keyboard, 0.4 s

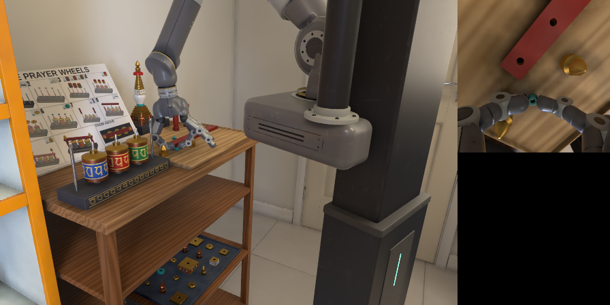R -164 377 1081, 12 99 2, 98 -12 16, 9, tips 0 -19 158, 30 116 164, 0 14 160, -30 115 164. Base. Camera 396, 1 34 94, 100 -2 0

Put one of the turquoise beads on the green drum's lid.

> a6 r75 s13 x9 index 0 -9 6 ring 0 -10 6
